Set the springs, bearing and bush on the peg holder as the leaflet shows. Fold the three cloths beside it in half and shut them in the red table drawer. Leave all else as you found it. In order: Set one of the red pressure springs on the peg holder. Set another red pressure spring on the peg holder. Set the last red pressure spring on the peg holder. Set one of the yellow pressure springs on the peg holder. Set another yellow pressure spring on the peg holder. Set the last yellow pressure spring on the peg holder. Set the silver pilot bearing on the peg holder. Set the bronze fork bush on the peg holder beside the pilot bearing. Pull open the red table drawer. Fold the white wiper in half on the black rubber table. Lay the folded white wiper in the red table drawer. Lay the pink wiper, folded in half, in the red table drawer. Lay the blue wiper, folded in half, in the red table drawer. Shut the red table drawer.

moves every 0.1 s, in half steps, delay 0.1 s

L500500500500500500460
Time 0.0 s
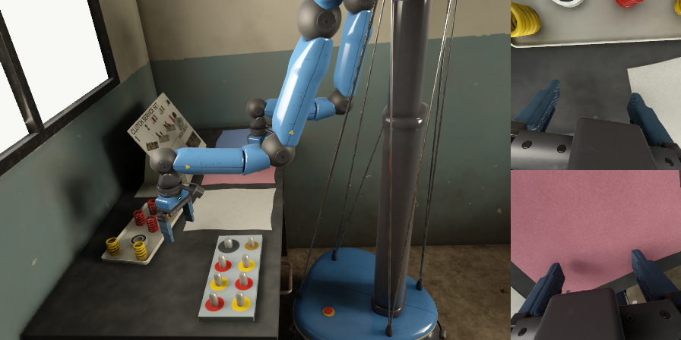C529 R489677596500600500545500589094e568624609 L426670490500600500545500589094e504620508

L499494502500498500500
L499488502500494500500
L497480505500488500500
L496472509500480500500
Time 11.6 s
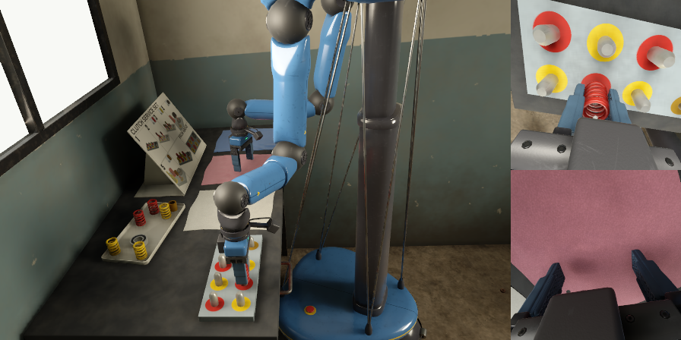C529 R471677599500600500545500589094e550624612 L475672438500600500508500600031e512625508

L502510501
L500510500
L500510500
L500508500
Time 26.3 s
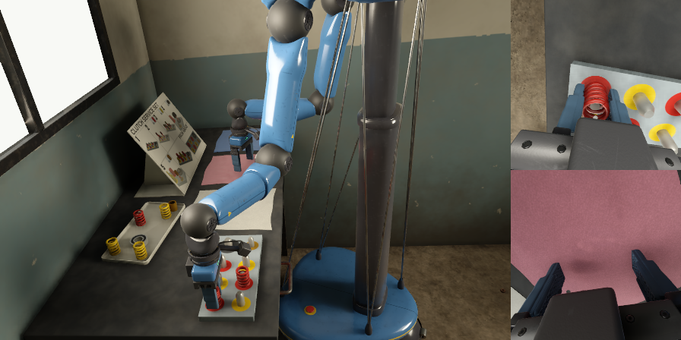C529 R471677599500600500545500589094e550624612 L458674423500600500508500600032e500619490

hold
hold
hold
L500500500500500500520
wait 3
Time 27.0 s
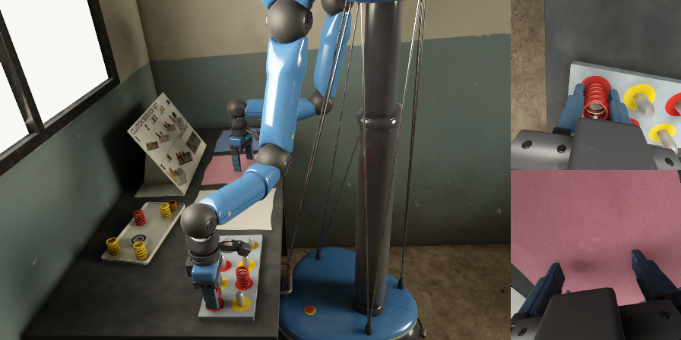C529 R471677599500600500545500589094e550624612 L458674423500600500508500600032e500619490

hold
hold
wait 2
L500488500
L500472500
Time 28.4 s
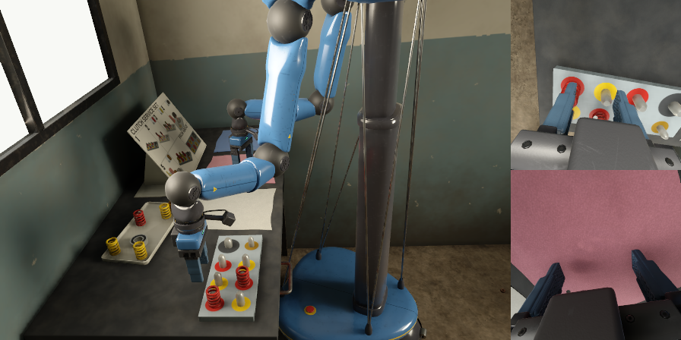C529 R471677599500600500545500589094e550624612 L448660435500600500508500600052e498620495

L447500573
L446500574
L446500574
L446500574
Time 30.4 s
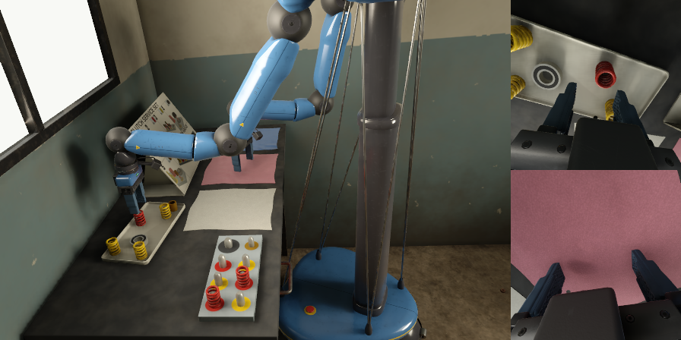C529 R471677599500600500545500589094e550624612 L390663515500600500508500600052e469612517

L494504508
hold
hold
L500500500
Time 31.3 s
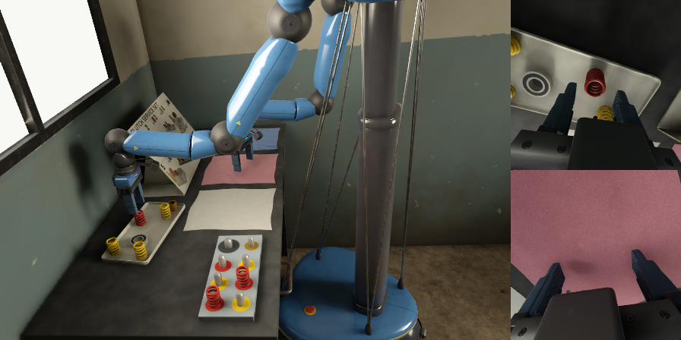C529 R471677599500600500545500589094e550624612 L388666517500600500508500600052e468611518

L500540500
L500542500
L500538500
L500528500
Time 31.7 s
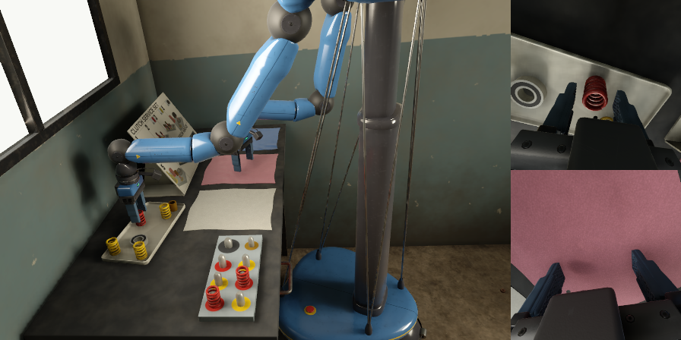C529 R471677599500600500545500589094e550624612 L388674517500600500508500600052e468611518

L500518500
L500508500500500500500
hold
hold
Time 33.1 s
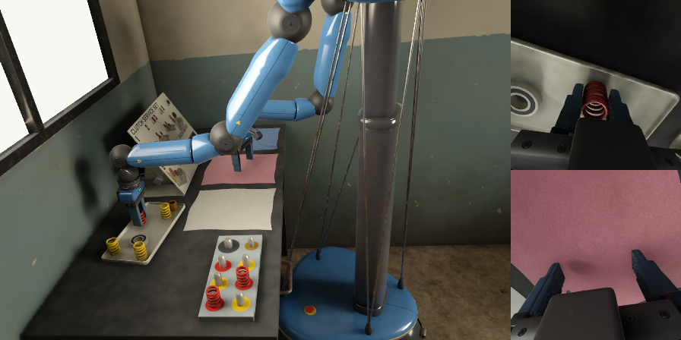C529 R471677599500600500545500589094e550624612 L388678517500600500508500600032e467610518

L500498500500500500494
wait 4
L500486500
L500470500
L500452500
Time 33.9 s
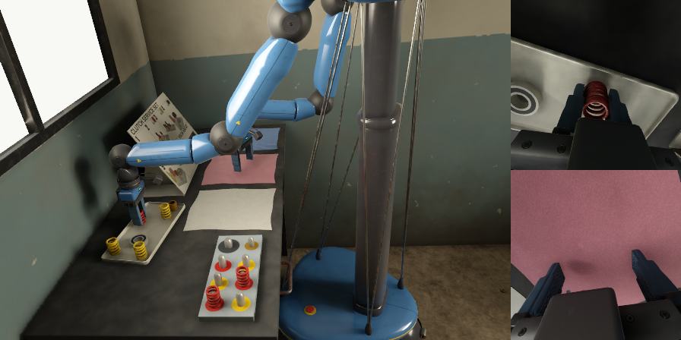C529 R471677599500600500545500589094e550624612 L388676517500600500508500600032e467610518

L503438500
L510434492
L523440482
L544462462
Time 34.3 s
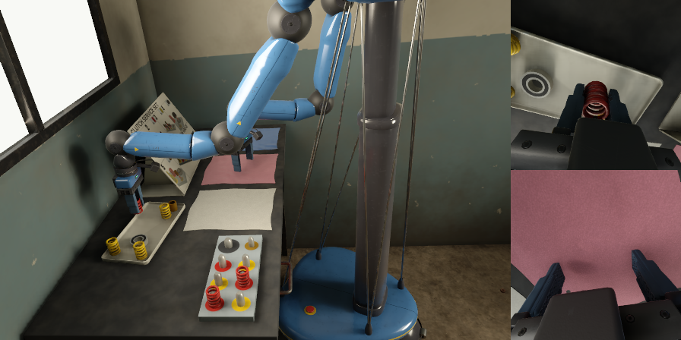C529 R471677599500600500545500589094e550624612 L388664517500600500509500600032e468611518

L562486446
L571500440
L572502438
L572500438
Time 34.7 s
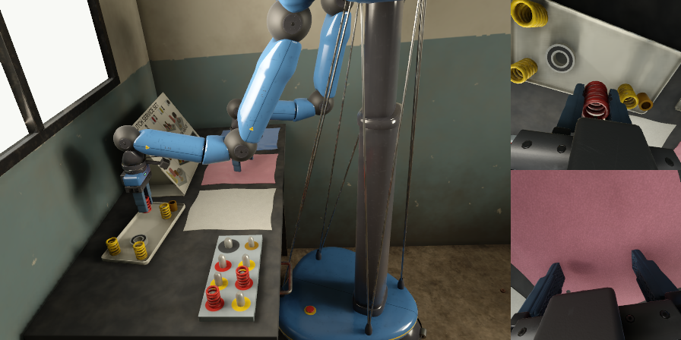C529 R471677599500600500545500589094e550624612 L401659506500600500508500600032e479617514

L571500440
L571500440
L571502440
L571502440
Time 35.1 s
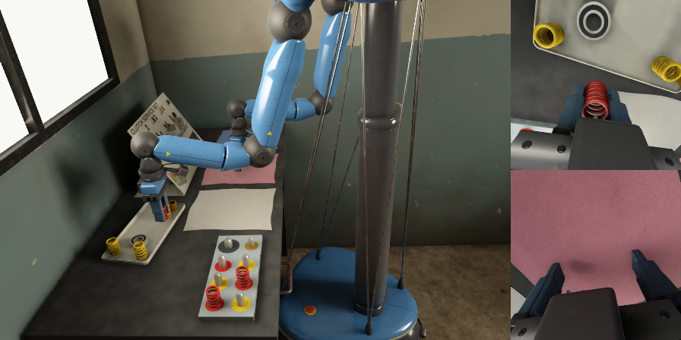C529 R471677599500600500545500589094e550624612 L417659493500600500508500600032e492621512

L572500438
L572500438
L571500440
L571500440
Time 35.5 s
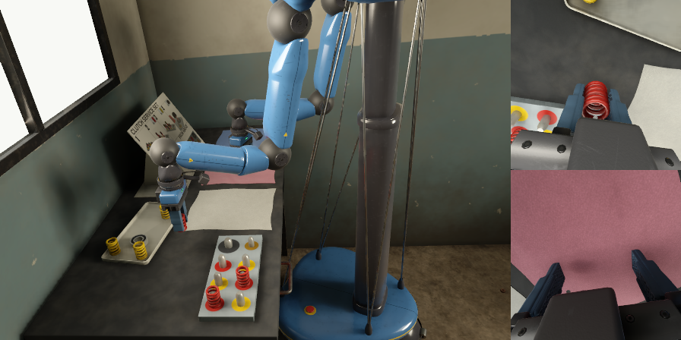C529 R471677599500600500545500589094e550624612 L433660479500600500509500600032e502624511

L571500440
L570500439
L568500440
L560504449
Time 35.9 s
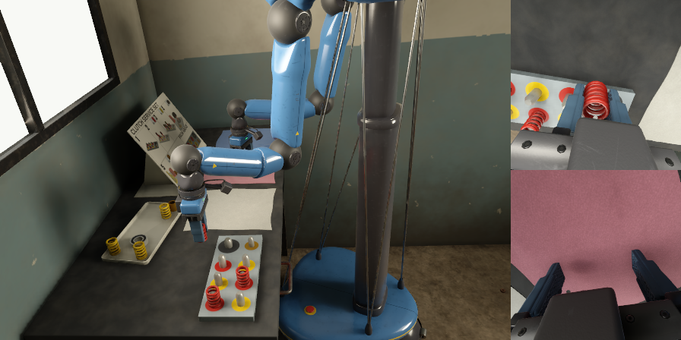C529 R471677599500600500545500589094e550624612 L449660466500600500509500600032e509625512

L547508460
L532508471
L520504482
L509502491
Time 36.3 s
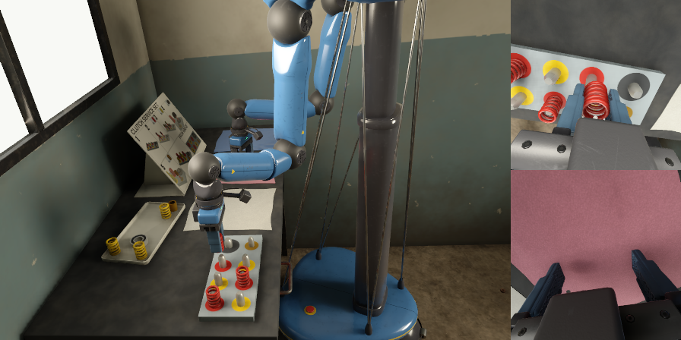C529 R471677599500600500545500589094e550624612 L459661457500600500508500600032e512625512

hold
hold
hold
L500500500
L502502501
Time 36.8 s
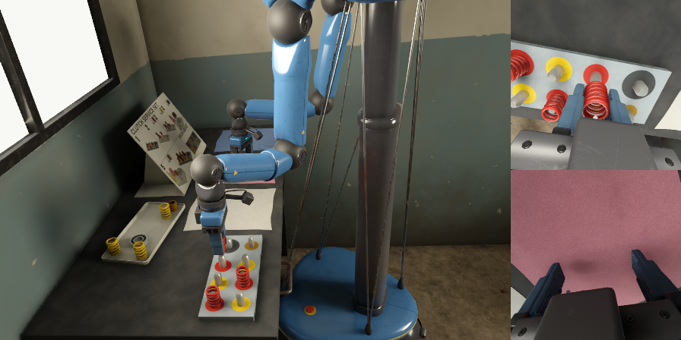C529 R471677599500600500545500589094e550624612 L460662455500600500508500600032e512625512

L502506501
L500508500
L500510500
L502510501
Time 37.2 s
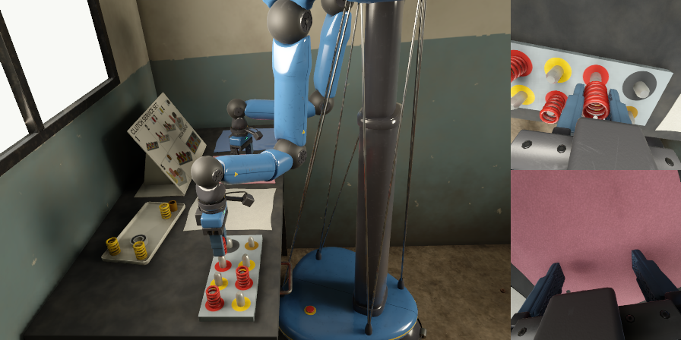C529 R471677599500600500545500589094e550624612 L461663455500600500508500600032e512625513

L502510501
L500510500
L500510500
L500510500
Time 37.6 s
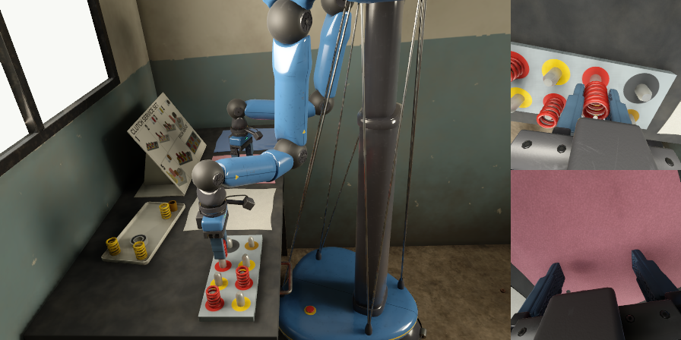C529 R471677599500600500545500589094e550624612 L461666455500600500508500600032e513625513

L500510500
L502510501
L502510501
L501510498
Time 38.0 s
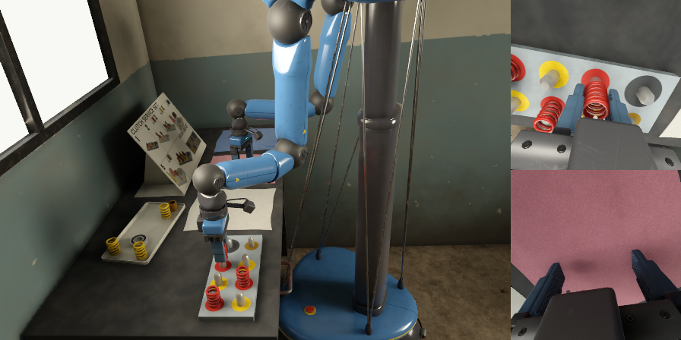C529 R471677599500600500545500589094e550624612 L461668456500600500508500600032e513625514

L500510500
L500510500
L500510500
L500510500
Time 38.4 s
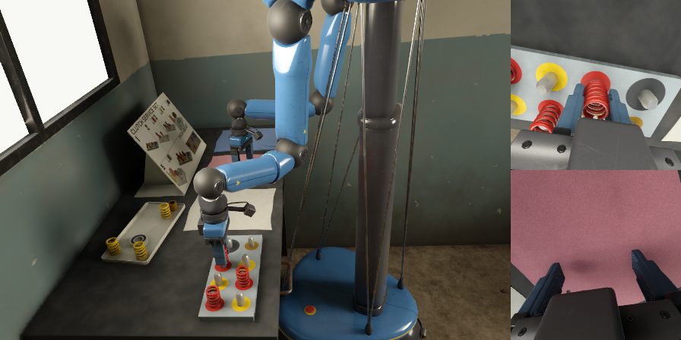C529 R471677599500600500545500589094e550624612 L461671455500600500508500600032e513625514

L500510500
L500510500
L500510500
L500508500
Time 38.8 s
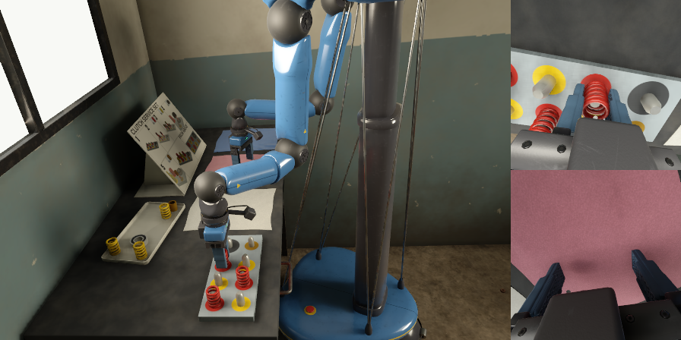C529 R471677599500600500545500589094e550624612 L461674455500600500508500600032e514625514

L500506500
L500506500
L500500500
hold
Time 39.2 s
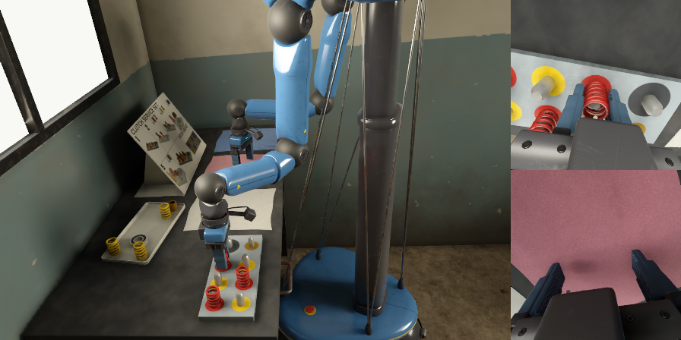C529 R471677599500600500545500589094e550624612 L461674455500600500508500600032e514625514

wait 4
L500500500500500500520
hold
hold
hold
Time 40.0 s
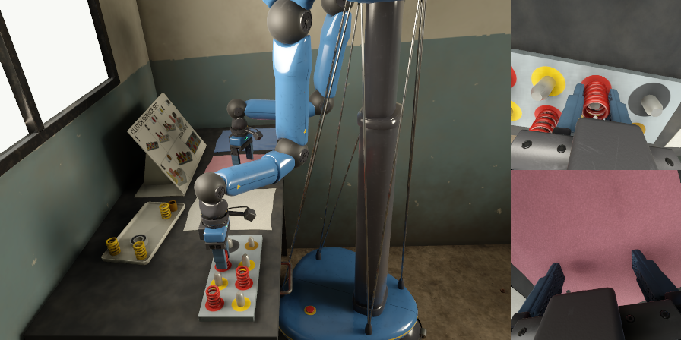C529 R471677599500600500545500589094e550624612 L461674455500600500508500600032e514625514

hold
hold
hold
hold
L500486500
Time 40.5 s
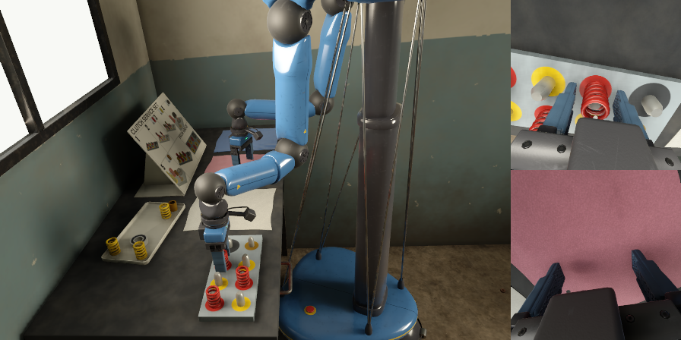C529 R471677599500600500545500589094e550624612 L461674455500600500508500600052e514625514

L500472500
L500454500
L497444500
L477450508
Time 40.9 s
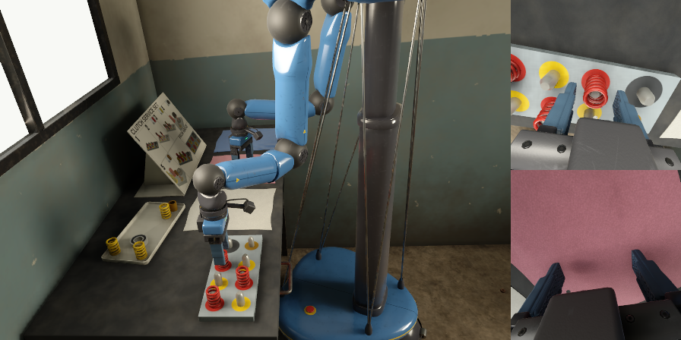C529 R471677599500600500545500589094e550624612 L461667455500600500508500600052e513625514

L452466516
L432482521
L420496527
L414502528
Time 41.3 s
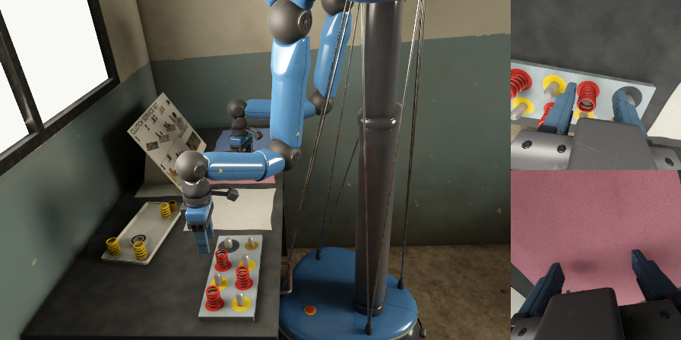C529 R471677599500600500545500589094e550624612 L449660459500600500508500600052e508625510

L413500527
L414500528
L414500528
L416500526
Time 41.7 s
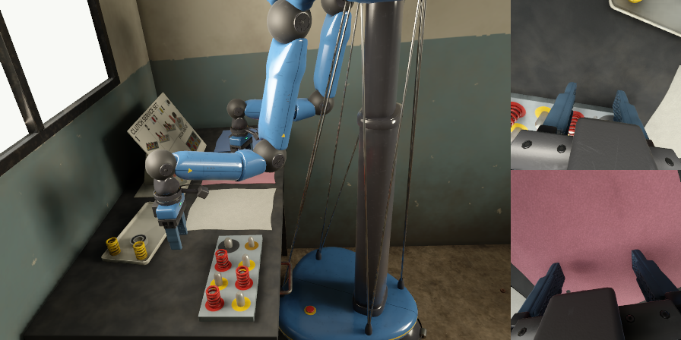C529 R471677599500600500545500589094e550624612 L430661466501600500508500600052e497622506

L416500526
L414500528
L417500528
L431506522
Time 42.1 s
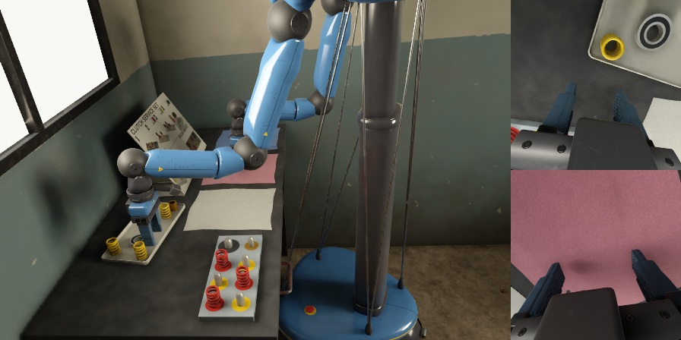C529 R471677599500600500545500589094e550624612 L411661472501600500508500600052e484618503

L447512517
L463512511
L478508507
L490504503
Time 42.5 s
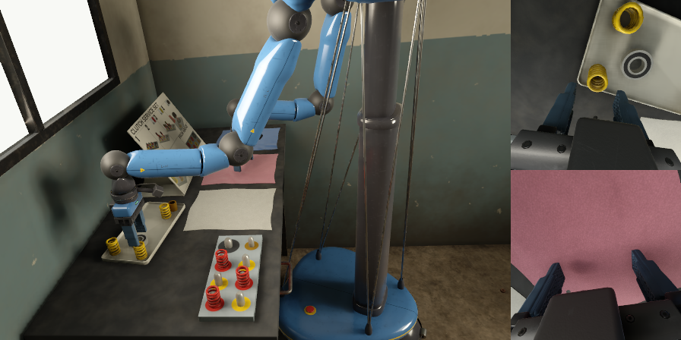C529 R471677599500600500545500589094e550624612 L400663475501600500508500600052e475613503

L497500500
L500500500
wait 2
L500508500
L500516500
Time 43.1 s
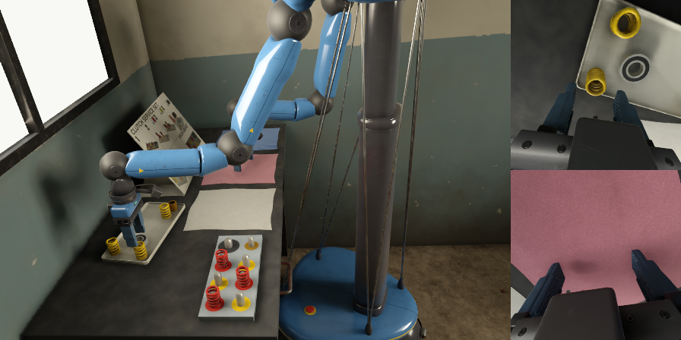C529 R471677599500600500545500589094e550624612 L399664475500600500508500600052e474613503

L502528501
L502536501
L502538501
L500534500
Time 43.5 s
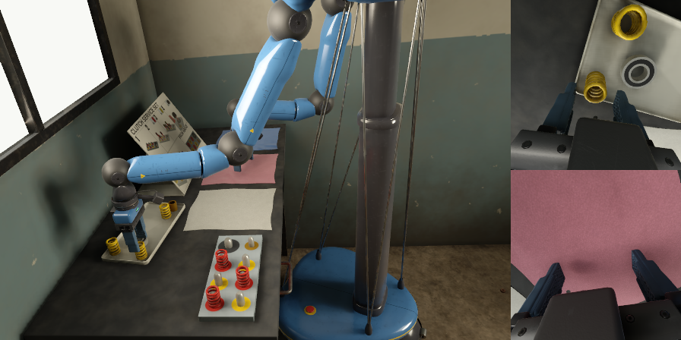C529 R471677599500600500545500589094e550624612 L399670476500600500508500600052e474613503

L500526500
L500516500
L501506498
hold
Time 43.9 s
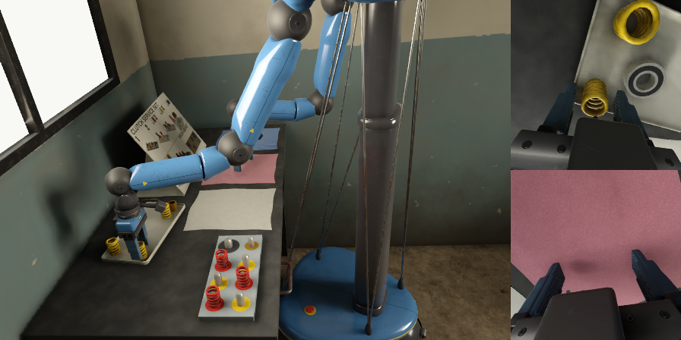C529 R471677599500600500545500589094e550624612 L399676476500600500508500600052e474613503

hold
hold
L500500500500500500494
hold
hold
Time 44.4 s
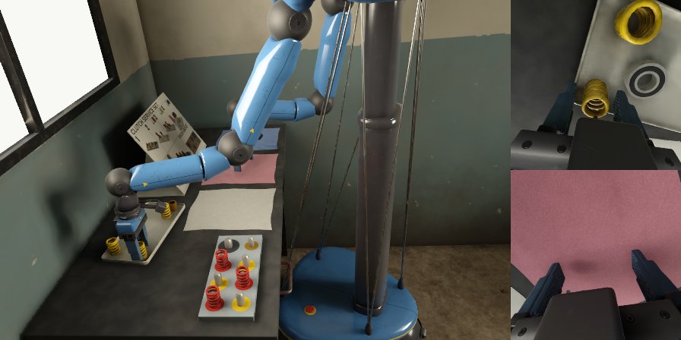C529 R471677599500600500545500589094e550624612 L399676475500600500508500600052e474613503

L500498500500500500494
L500498500500500500494
L500500500500500500494
L500500500500500500494
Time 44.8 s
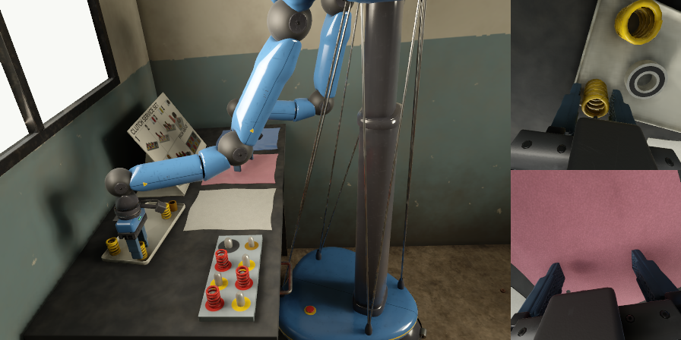C529 R471677599500600500545500589094e550624612 L399676475500600500508500600036e474613503

L500498500500500500494
L500498500500500500494
hold
hold
L500498500500500500494
hold
L502500501
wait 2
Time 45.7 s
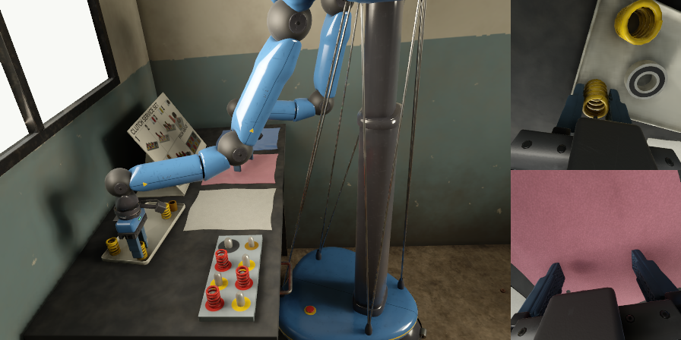C529 R471677599500600500545500589094e550624612 L399676475500600500508500600032e474613503

hold
L500486500
L500470500
L500452500
L501440498
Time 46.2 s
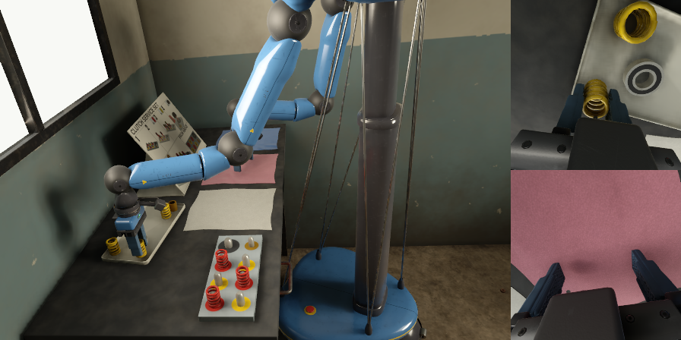C529 R471677599500600500545500589094e550624612 L399673475500600500508500600032e474613503

L508432496
L518434488
L541458470
L564486454
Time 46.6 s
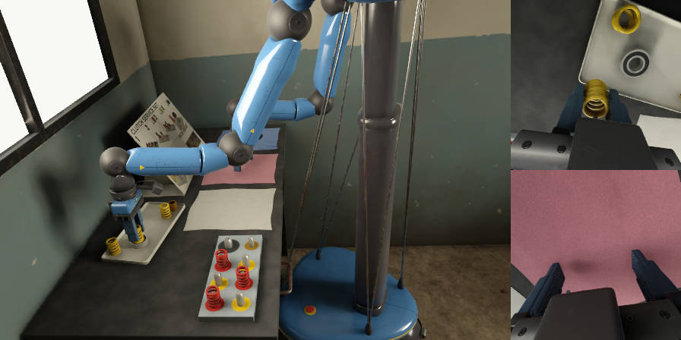C529 R471677599500600500545500589094e550624612 L401659474500600500508500600032e475613502

L574498447
L575500445
L574500447
L574500447
